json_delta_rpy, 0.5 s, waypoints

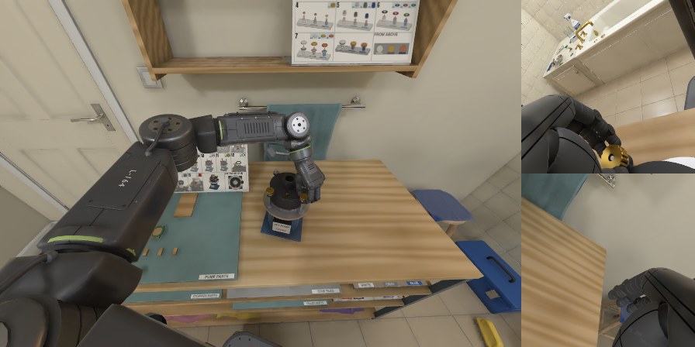R 419 -385 383, 0 0 -100, 100 0 0, 81, tips 13 -10 103, 18 89 104, 3 90 105, -11 90 102, -24 88 86. L 491 7 224, 0 0 -100, 64 77 0, 16, tips 13 -26 104, 20 -54 104, 4 -53 104, -8 -36 47, -18 -35 43. Base. Head 18 42. Camera 134 25 617, 71 23 -67, 31 -95 0

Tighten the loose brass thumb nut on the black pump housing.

{"right": {"position": {"x": 0.0, "y": -0.6, "z": -0.2}, "rotation": {"roll": -0.1, "pitch": -0.1, "yaw": 0.0}}, "left": {"position": {"x": -0.2, "y": -0.7, "z": 0.6}, "rotation": {"roll": 0.1, "pitch": 0.0, "yaw": -0.3}, "grip": 0.22, "thumb": {"thumb_x": -0.3, "thumb_y": 1.8, "thumb_z": 0.3}, "index": {"index_x": -0.1, "index_y": -1.2, "index_z": 0.1}, "middle": {"middle_x": -0.2, "middle_y": -1.2, "middle_z": 0.0}, "ring": {"ring_x": 0.5, "ring_y": 1.0, "ring_z": 0.4}, "little": {"little_x": 0.3, "little_y": 0.0, "little_z": -0.1}}, "base": {"forward": 0.0, "left": 0.1, "turn_left": 0.0}}
